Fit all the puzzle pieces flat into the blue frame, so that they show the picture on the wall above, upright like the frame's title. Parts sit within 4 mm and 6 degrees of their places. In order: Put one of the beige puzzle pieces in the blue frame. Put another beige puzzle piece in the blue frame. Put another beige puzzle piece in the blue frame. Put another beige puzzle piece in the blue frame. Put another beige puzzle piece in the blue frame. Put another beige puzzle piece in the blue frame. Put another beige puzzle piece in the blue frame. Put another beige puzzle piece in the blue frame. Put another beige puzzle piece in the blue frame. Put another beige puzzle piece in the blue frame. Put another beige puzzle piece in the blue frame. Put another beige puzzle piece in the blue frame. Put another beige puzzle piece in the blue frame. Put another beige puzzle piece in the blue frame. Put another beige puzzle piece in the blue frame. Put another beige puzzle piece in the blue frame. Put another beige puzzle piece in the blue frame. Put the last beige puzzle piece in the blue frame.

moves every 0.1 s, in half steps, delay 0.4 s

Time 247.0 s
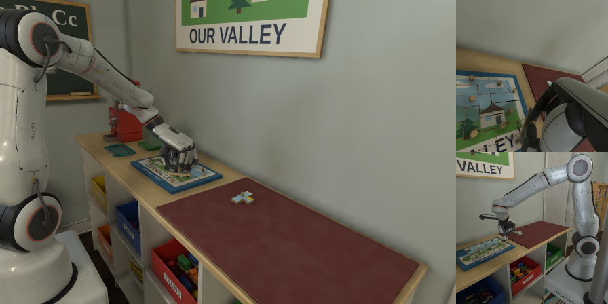C519 R458607486501600499600499499000t525552654i526580656m509564589r486560579l469559572e400501389

R462496622504460501500
R463498623505460503500
R463498623505460503500
R467500608504464501500
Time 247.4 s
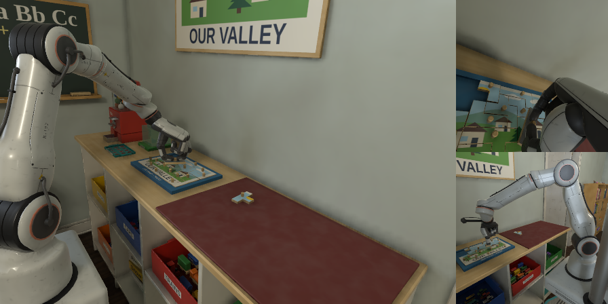C519 R449607513501600498596499529000t525552654i526580656m509564589r486560579l469559572e400505403

R472502593506470501500
R480510564506478501500
R490518537506486501500
R498526517
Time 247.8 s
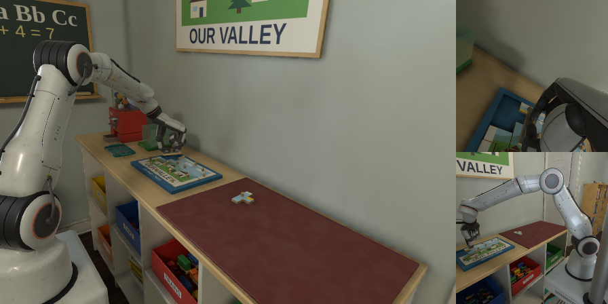C519 R441607540501600498584501555000t525552654i526580656m509564589r486560579l469559572e401513418

R501530506
R502520500t501504498i501496498r499501500
Rt501502499i500497499l501500501
Rm500499502r500500502l501499502
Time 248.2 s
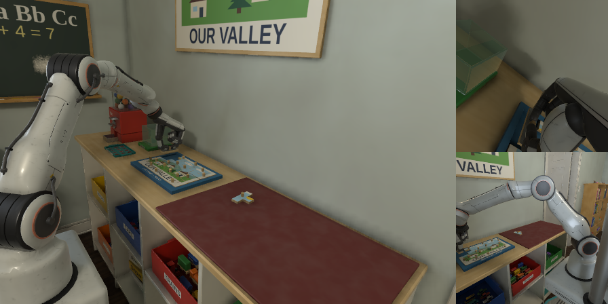C519 R436612553501600500575500567000t525552654i526580656m509564589r486560579l469559572e402520428

R501498496500500500500i500498499m500499504r500499503l501499503
R502498498r500499503
Rm500500503l501499502
hold
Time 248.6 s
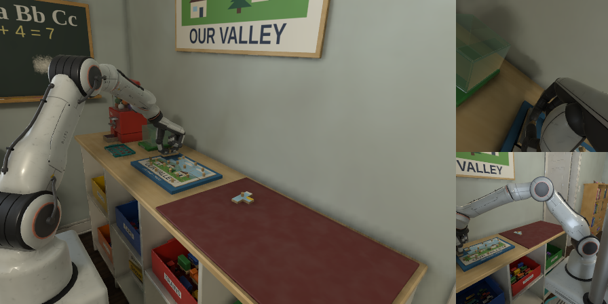C519 R437614553500600501575499566000t525552654i526580657m509564589r485561580l469560572e402521428

R501498496503498497500
R501502496505496495500
R499506496
R500510498
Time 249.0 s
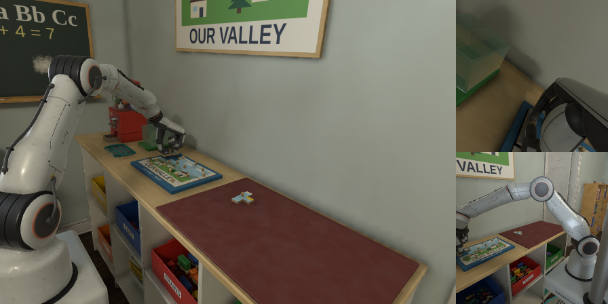C519 R437614553500600500575499566000t525552654i526581657m509563594r486559583l469558575e402521428

R500512498
R498508498
R496502501t500502500m500500501r500500501l501500501
R497500503
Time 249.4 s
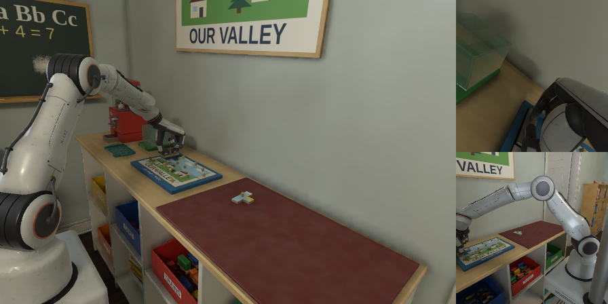C519 R437616553503600502573496568000t525552654i526581657m509563594r486559583l469558575e402520427

hold
R500500498
hold
hold
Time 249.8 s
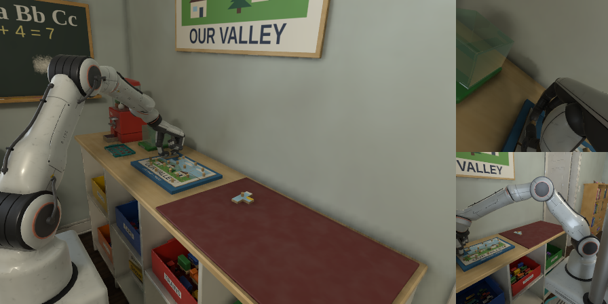C519 R436618553503600502573496568000t525552655i526581657m509563594r486559584l470558576e401520428

Rt500501499i500499499
R502498498t500499500i500499500
Ri500501500
R500496498t500498500i500502500
R500494498t500498500i500503500
R500492498t500501500i500501500
R500482498t500496500i499505500m500500503r500499502l500499502
R500470498m500499507r500500503l500498505
R503458495m499499508r500501505l500498506
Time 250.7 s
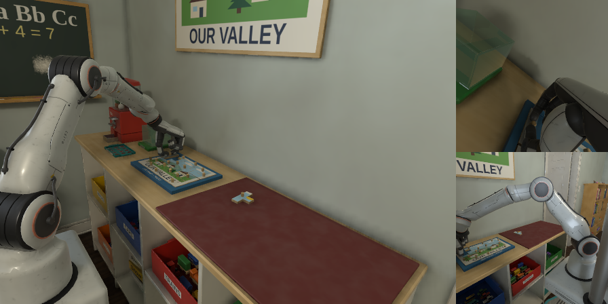C519 R436618554503600502573496568002t525549655i526582656m509563595r486559584l470558576e401521429

R508456488m499500503r500501504l501499505
R521462475500498500500m500500503r500500503
R537476457m500500503r500499502l501500502
R557488434m500500503r500499502
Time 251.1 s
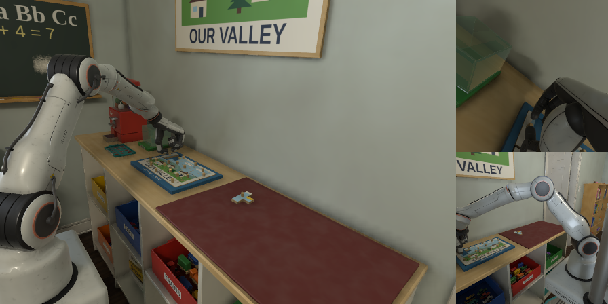C519 R436613554503600502573496568007t525546655i525587656m509562600r486559587l469556580e401520428

R569494418500498500500m500500502
R581496405r500499502
R586498400498498502500
R589498395498498502500
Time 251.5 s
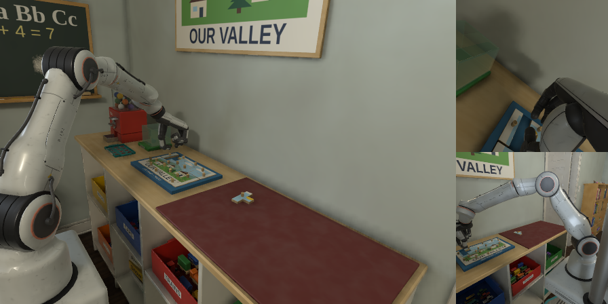C519 R443607547503600502573496568008t525545655i525588656m509562604r486559591l470555584e403516422

R587498398498498500500r500499501
R587498398498498500500
R589498397498498500500
R591496395498498500500
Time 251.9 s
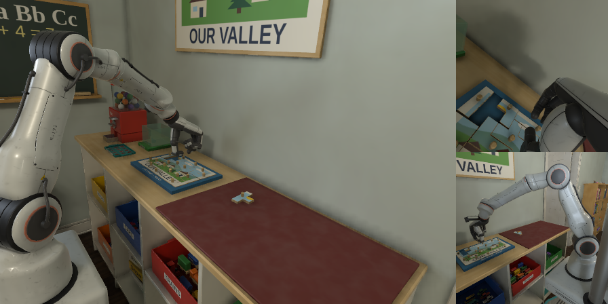C519 R461607526502600502571497570008t525545655i525588656m509561605r486558593l470555584e407508408

R591496395
R591498395496498501500
R589498397
R588498400498498498500
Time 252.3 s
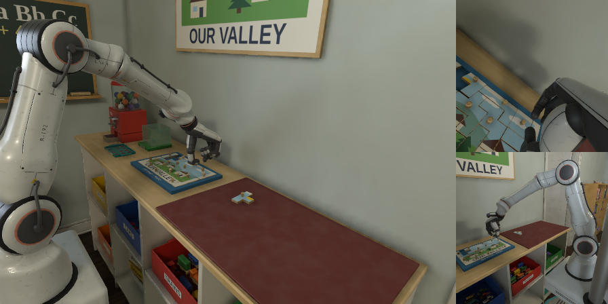C519 R482607501501600502570498571008t525545655i525588656m509561605r486557594l470555584e410503393

R587498398498496498500
R576504411
R563510426
R545520447
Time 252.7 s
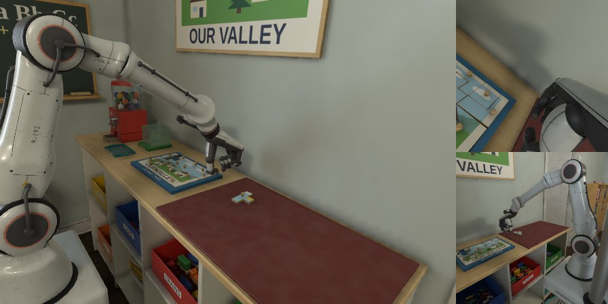C519 R502607479501600501569499572008t525545655i525588656m509561605r486557594l470555584e413502387

R529526465
R511520485
R501506496
hold
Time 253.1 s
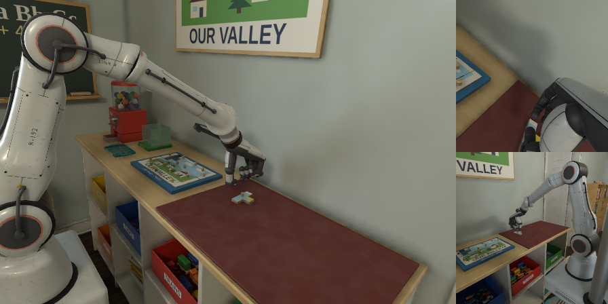C519 R515609463500600500568500573008t525545655i525588656m509561605r486557594l470555584e416502385

hold
hold
hold
R498498498500498500500
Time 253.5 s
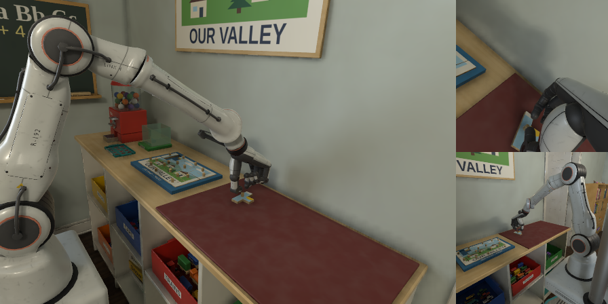C519 R518612460501600500568500573008t525545655i525588656m509561605r486557594l470555584e419503385

R498496498
hold
hold
hold
R500512498
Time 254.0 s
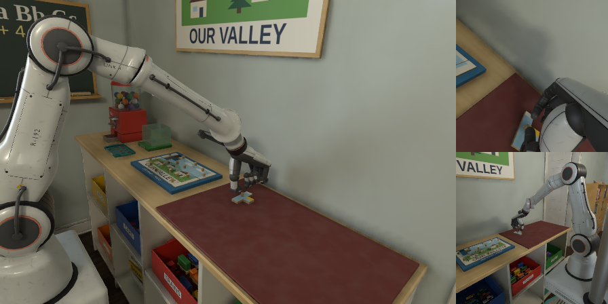C519 R518612460501600499567500574008t525545655i525588656m509561605r486557594l470555584e419503385

R500526498
R498528498
R498520498t500503500i500497500
R498510498t500505500i501495500
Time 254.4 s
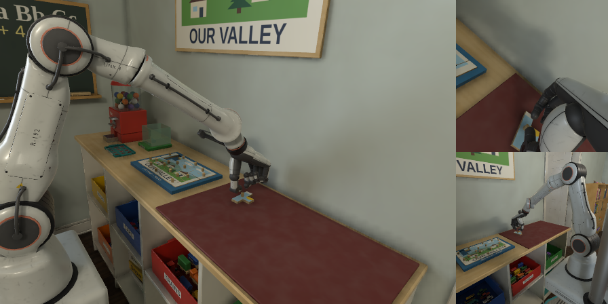C519 R518613460501600499567500574008t525545655i525588656m509561605r486557594l470555584e419503385

R500504498
Rt500504500i501495500
Ri500495500
Rt500502500i500495500
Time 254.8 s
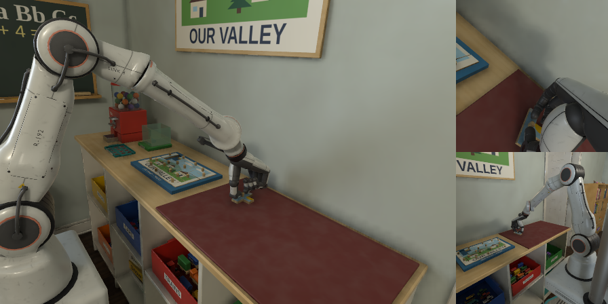C519 R518618460501600499567500574004t525548655i525585657m509561605r486557594l470555584e421504386

Rt500499499i500499499
Rt500502498i500498498m500500498r500500498l500500499
Rt501504497i501496497m500499495r500500496l500500496
Rt501505498r500500496l501501496
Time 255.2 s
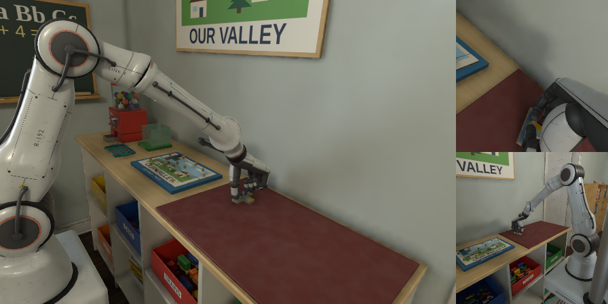C519 R518618460501600499567500574000t525551655i526581657m509562605r486557594l470555584e421504386

Rt501506498i501495498m500500495r500500496l501501496
Rt500505498m500500495r500500496l501501496
R498492500r500500496
R498484498m500500496r500501496l500501497
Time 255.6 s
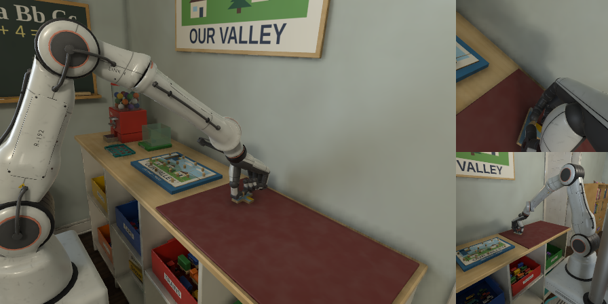C519 R518618460501600499567500574000t525551654i526580656m509561601r486557590l470556581e421504386

R500474498m500500496r500501496l500501497
R500466500
R495462505m500501496r499501496l500501497
R487464513
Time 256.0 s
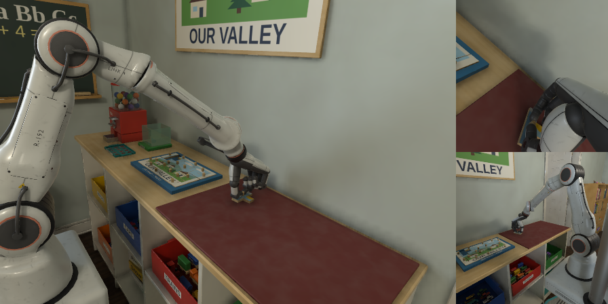C519 R518617461501600499567500574000t525552654i526580656m509561596r486557586l470557577e421504386

R472470529500502500500
R457482545t501505499i501495498m500502498r500502498l500501499
R443492562500502500500
R431496575500502500500
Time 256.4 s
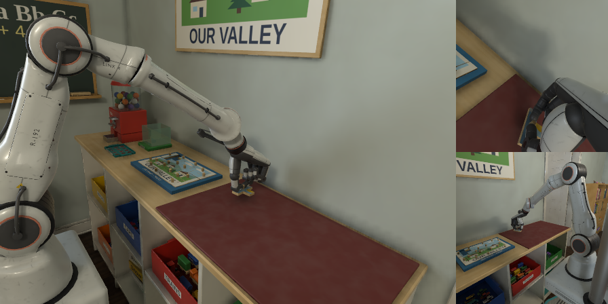C519 R516609462501600500567500574000t525552654i526580656m509562591r486558581l469558573e417503384

R421498586500502500500r499502499
R418498591502504500500
R418498591
R416498591502502502500
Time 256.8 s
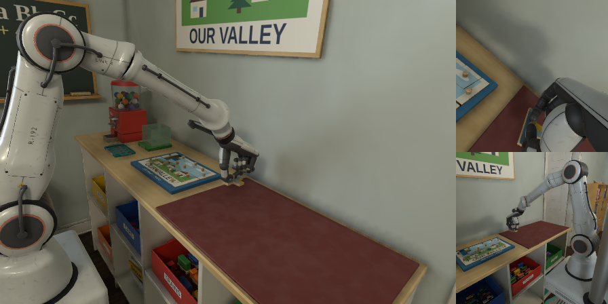C519 R505607475501600499569500573000t525552654i526580656m509564589r486560580l469559572e413502386

R418498589502504502500
R414498592
R416500591500502500500
R418498591502502500500
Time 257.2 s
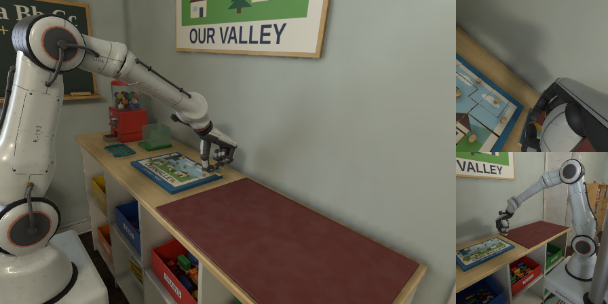C519 R487607495501600500570499571000t525552654i526580656m509564589r485561579l469559572e410502392

R418498591502504502500
R418498591
R420498588502502500500
R420498588502502500500
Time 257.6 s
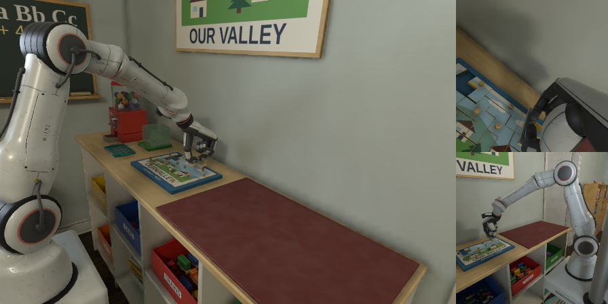C519 R471607513502600499572499570000t525552654i526580656m509564589r485561579l469559572e409504399

R428500578502502500500
R441504565
R460510542
R475518526502500502500
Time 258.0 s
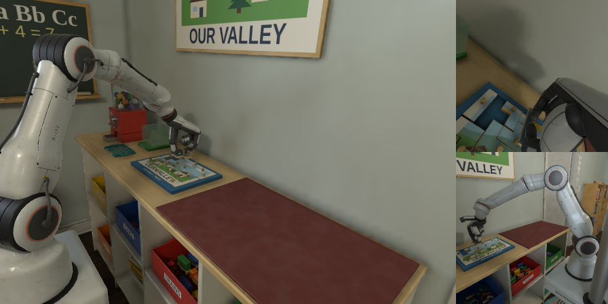C519 R453607534502600500574499568000t525552654i526580656m509564589r485561579l469559572e406509411

R488526511
R497530503
R500520498
hold
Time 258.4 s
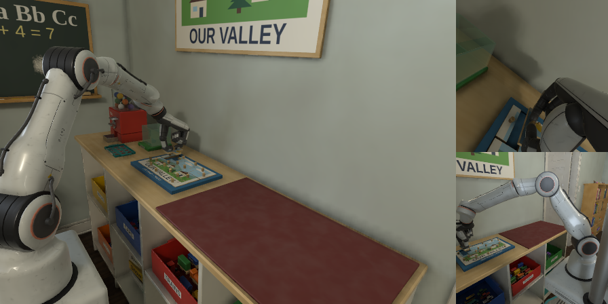C519 R441610547502600500574499567000t525552654i526580656m509564589r485561579l469559572e403517423

hold
hold
hold
R501496496
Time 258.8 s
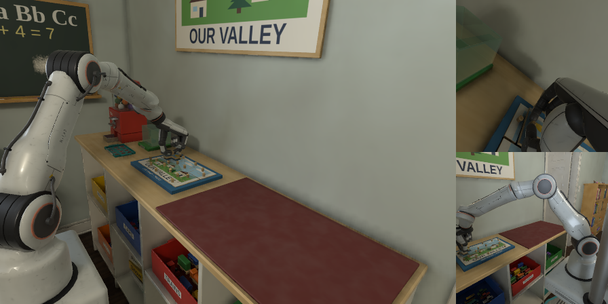C519 R441614548501600501574499567000t525552654i526580656m509564589r485561579l469559572e403518425

R503496495
R503496497500502500500
R502498498
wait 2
R499498496502502498500
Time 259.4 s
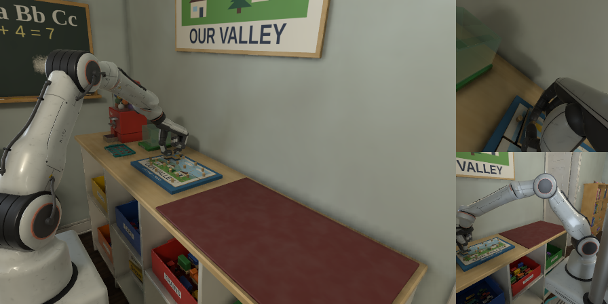C519 R441614548501600501574498567000t525552654i526580656m509564589r485561579l469559572e403518425

R499502496503506495500
R497508497
R499514496
R500512498
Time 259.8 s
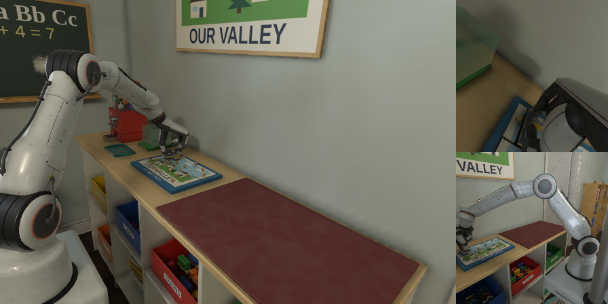C519 R441614548502600501575498566000t525552654i526580656m509564589r485561579l469559572e403518425

R500506498
R500502498
hold
R502500498
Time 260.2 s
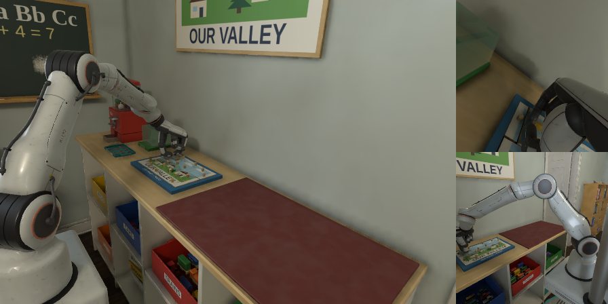C519 R441617548503600502577496564000t525552654i526580656m509564589r485561579l469559572e402518425

hold
R500500498
hold
hold
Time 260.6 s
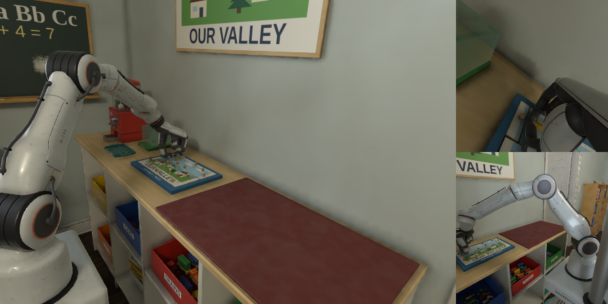C519 R441618548503600502576496564000t525552654i526580656m509564589r485561579l469559572e402518426

R500498498t501503499
R500496498t500501499i500498499
Rt500499500i500501500
R500494498t500499500i500502500
Rt500498500i500502500
R500490498t500498500i500502500
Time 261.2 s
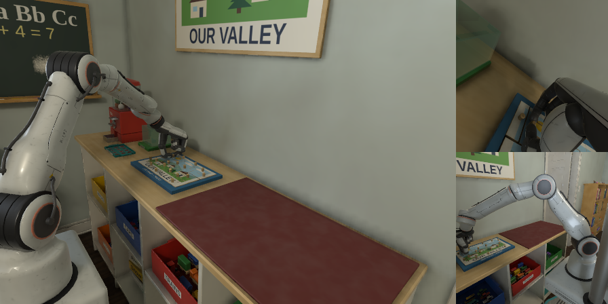C519 R441618548503600502577496564000t525551654i526580656m509564589r485561579l469559572e402518426

R499476496t500496500i499503500
R501458494t500498500m500499504r500499502l500499502
R506442480t500497500i499504500m500498509r501495505l500500504
R512436462m500497511r500499507l501498505
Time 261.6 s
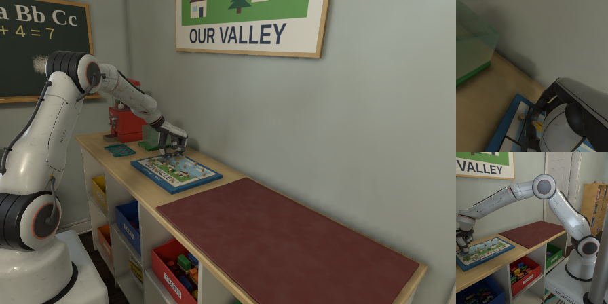C519 R441617548503600502577496564002t524549654i526582656m509564589r485561579l469559572e402518425

R515448451500496500500m499499510r500499505l501497508
R518464447500492502500i500501500m500500503r500502507
R527464428498488502500m500500503l500500504
R530454409498484502500m500500503r500500503l501500502
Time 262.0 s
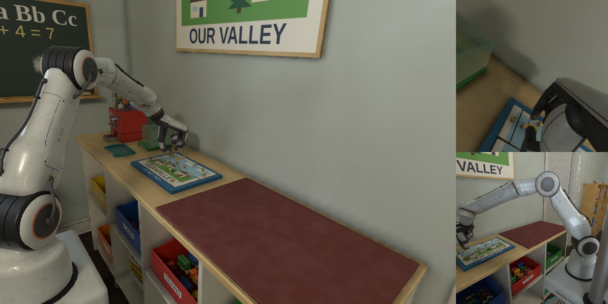C519 R442608545504600502577496564006t524547654i525586657m509562595r486558583l468559575e402516422

R532448398498482502500r500499502l501500502
R534450398498482502500m500501503r500499502
R534450400497480503500
R534450400497480503500m500501501r500499502l500499501
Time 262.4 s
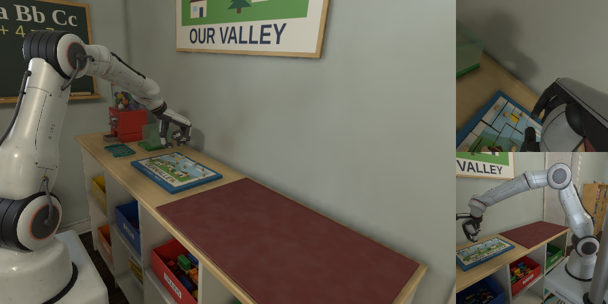C519 R447599532503600502572497570008t524545654i525588657m509561602r486559590l469556582e403508409

R533450402497482503500
R531454405497482503500
R527460420497486503500
R520472442497490503500
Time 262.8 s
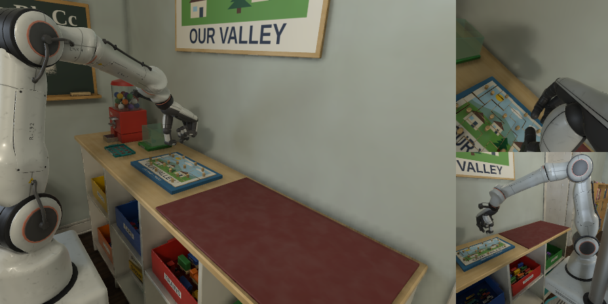C519 R454588510502600502561497580008t524545654i525588657m509562605r486558592l470556584e401500388

R511484469
R504494491498498500500
hold
hold
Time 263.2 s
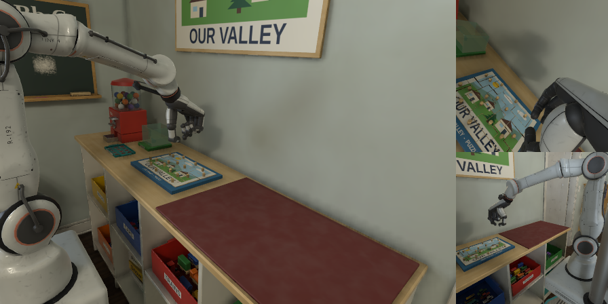C519 R460579491500600501551499586008t524545654i525588657m509562605r486557594l469555585e396498373

hold
hold
R500500498
hold
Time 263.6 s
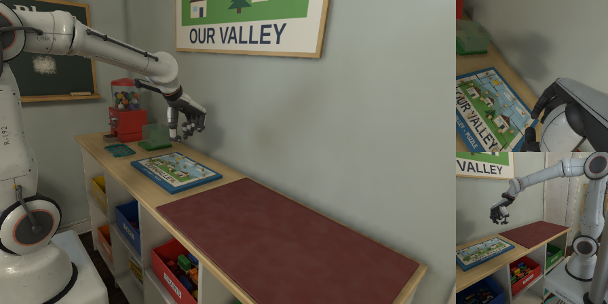C519 R461578489500600500549500587008t524545654i525588657m509562605r486557594l469555585e395498371

R500500498
hold
hold
hold
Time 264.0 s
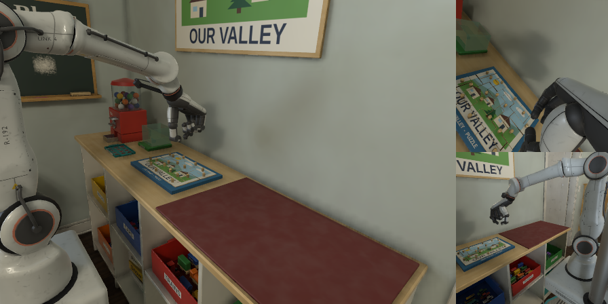C519 R461579489500600500549500587008t524545654i525588657m509562605r486557594l469555585e395498371

hold
hold
hold
hold
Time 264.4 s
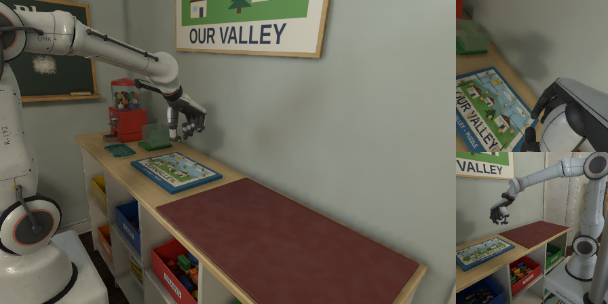C519 R461579489500600500549500587008t524545654i525588657m509562605r486557594l469555585e395498371

done
